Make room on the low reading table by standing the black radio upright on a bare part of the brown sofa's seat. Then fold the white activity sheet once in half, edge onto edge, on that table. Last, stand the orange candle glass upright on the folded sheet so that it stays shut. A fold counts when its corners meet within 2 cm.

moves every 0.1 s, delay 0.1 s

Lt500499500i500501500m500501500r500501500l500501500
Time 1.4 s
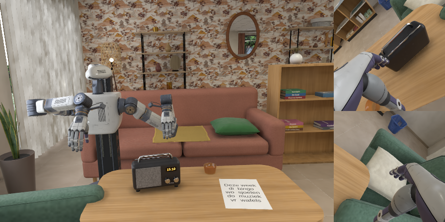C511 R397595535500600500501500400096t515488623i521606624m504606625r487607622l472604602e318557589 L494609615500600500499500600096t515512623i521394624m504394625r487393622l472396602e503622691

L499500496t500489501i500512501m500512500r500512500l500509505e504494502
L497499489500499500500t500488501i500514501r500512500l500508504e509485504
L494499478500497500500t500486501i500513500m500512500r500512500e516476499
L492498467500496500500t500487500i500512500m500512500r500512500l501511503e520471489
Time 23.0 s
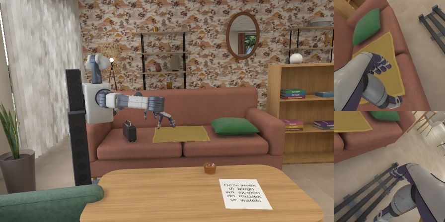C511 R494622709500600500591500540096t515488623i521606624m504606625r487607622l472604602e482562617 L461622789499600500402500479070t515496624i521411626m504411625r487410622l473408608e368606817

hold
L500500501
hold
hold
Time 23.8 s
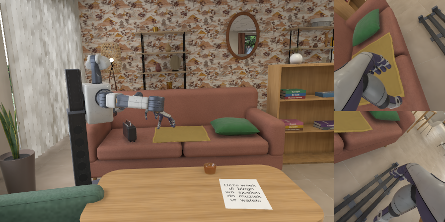C511 R494622709500600500592500540096t515488623i521606624m504606625r487607622l472604602e482562617 L462622788500600500402500479070t515496624i521411626m504411625r487410622l473408608e370607816

B511495478
B515494471
B519493465
B523492458
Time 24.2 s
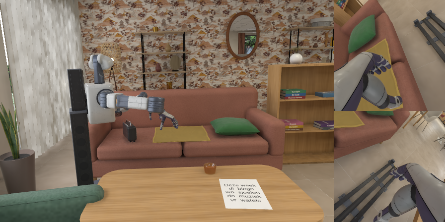C511 R501622700500600500594500534096t515488623i521606624m504606625r487607622l472604602e482562610 L474622781500600500401500486070t515496624i521411626m504411625r487410622l473408608e382607816

B527491452
B531490446
B536490440
B540491436
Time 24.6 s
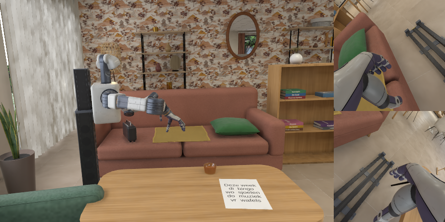C511 R513622681500600500598500520096t515488623i521606624m504606625r487607622l472604602e482562595 L499622764500600500400500501070t515496624i521411626m504411625r487410622l473408608e411607812

B545493431
B549495427
B554496422
B557499420
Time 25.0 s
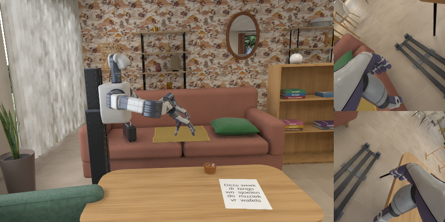C511 R528622654500600500600500499096t515488623i521606624m504606625r487607622l472604602e480562577 L531622739500600500402500521070t515496624i521411626m504411625r487410622l473408608e453607804

B560502417
B562506415
B562511414
B563515413
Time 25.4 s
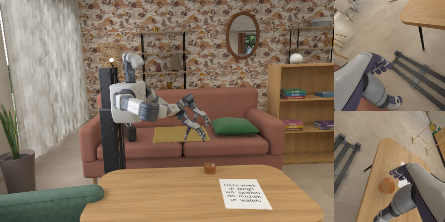C511 R541622625500600500597500475096t515488623i521606624m504606625r487607622l472604602e475562561 L565622706500600500410499544070t515496624i521411626m504411625r487410622l473408608e504607788

B563518411
B561522412
B559527413
B556530415
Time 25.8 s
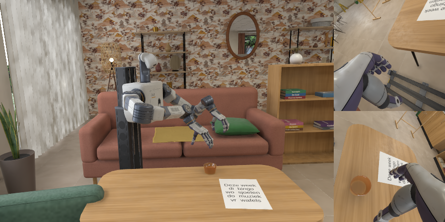C511 R548622598500600500587500451096t515488623i521606624m504606625r487607622l472604602e468562552 L592622671500600501425499566070t515496624i521411626m504411625r487410622l473408608e553607764

B552531417
B547533418
B542534421
B538533426
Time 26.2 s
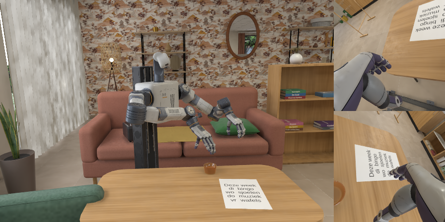C511 R548622578500600500573500432096t515488623i521606624m504606625r487607622l472604602e459562552 L608622638500600501443499582070t515496624i521411626m504411625r487410622l473408608e594607738

B533532431
B528532435
B523529440
B520526446
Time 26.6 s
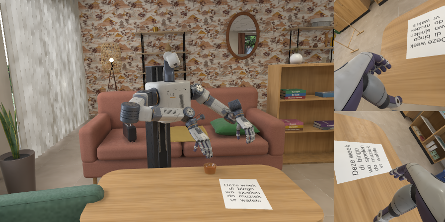C511 R543622567500600500558500418096t515488623i521606624m504606625r487607622l472604602e451562559 L614622614500600501460499592070t515496624i521411626m504411625r487410622l473408608e621607712

B516524451
B513522457
B510518463
B508514471
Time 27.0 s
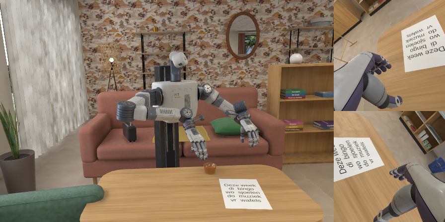C511 R538622562500600500546500411096t515488623i521606624m504606625r487607622l472604602e445562567 L614622599500600500473500596070t515496624i521411626m504411625r487410622l473408608e635607694

B506511477
B503508484
B501504491
hold
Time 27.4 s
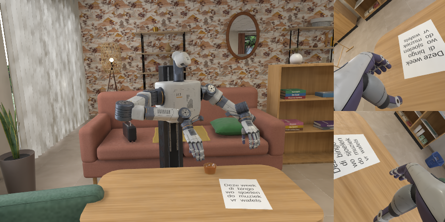C511 R534622560500600500540500409096t515488623i521606624m504606625r487607622l472604602e442562572 L613622592500600500479500598070t515496624i521411626m504411625r487410622l473408608e641607685

hold
hold
hold
hold
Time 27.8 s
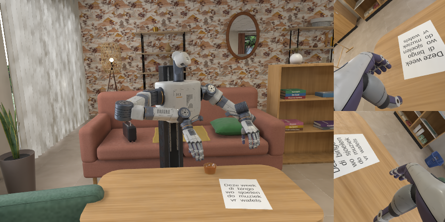C511 R534622560500600500540500408096t515488623i521606624m504606625r487607622l472604602e441562572 L613622592500600500479500598070t515496624i521411626m504411625r487410622l473408608e641607684

Lt500501500i499498500m500504499r500501500
Lt500506501i498493500m500521492r500513498l500505502
Lt500512500i496488499m501537475r501537483l503531500
Lt500514499i495489499m502537462r502546458l507551480
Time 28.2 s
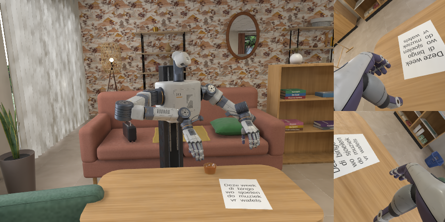C511 R534622560500600500540500408096t515488623i521606624m504606625r487607622l472604602e441562572 L613622592500600500479500598069t515500625i520406626m504426620r487420620l473412610e641607684

Li496491498m502522461r502530453l505544456
Lm501508476r502511465l502517455
Ll500501475
Lm500501497l500498492
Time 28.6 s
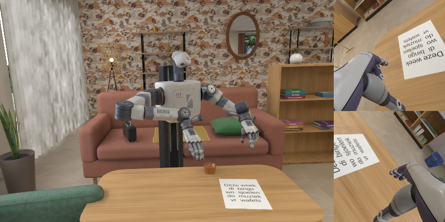C511 R534622560500600500540500408096t515488623i521606624m504606625r487607622l472604602e441562572 L613622592500600500479500598070t515511623i515397624m506456577r490460569l478462565e641607684

Lt500501500r500500498l500499497
Lm500500499l500500498
Rt512503501i501507497m500508499r499507498l498504498 Ll500500498
Rt517509501i502506498m500514496r498513495l497504498
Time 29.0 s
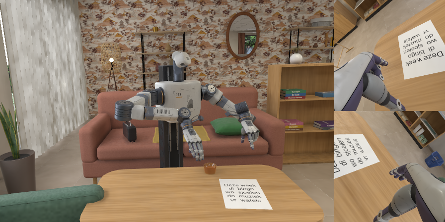C511 R534622560500600500540500408096t515488623i521606624m504607625r487607622l472605602e441562572 L613622592500600500479500598071t515512623i515397625m506457575r490460566l478461560e641607684

Rt516520503i501506498m500514496r498513494l495503498
Rt511530502i501506497m500514494r498513493l496503498
Rt506533499i501505497m500513494r498512493l497503497
Rt506534495i501506497m500513493r499512492l499504497
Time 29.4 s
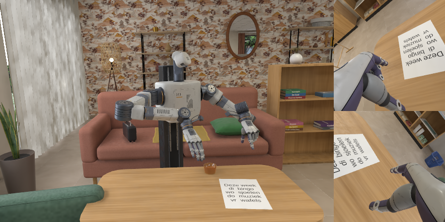C511 R534622560500600500540500408091t535513626i523612622m504625620r485624614l467609599e441562572 L613622592500600500479500598071t515512623i515397625m506456574r490460566l478461560e641607684

Rt505533490m501510495r499511492l499504496
Rt503531487i500506497m501507496r499508494l498506495
Rt501528485i500505497m500505498r499506495l498505495
Rt498525483i500505497m500504498l498506494
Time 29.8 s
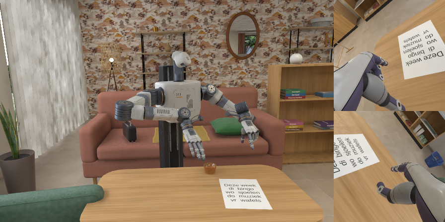C511 R534622560500600500540500408058t541555615i523617619m505638613r483637605l465615594e441562572 L613622592500600500479500598071t515512623i515397625m506456574r490460566l478461560e641607684

Rt501519483i500505497m500504498l498505494
Rt507513484m500504497l498506494
Rt508508488i501505497m500504498l498504495
Rt507506489i501505497m500503498
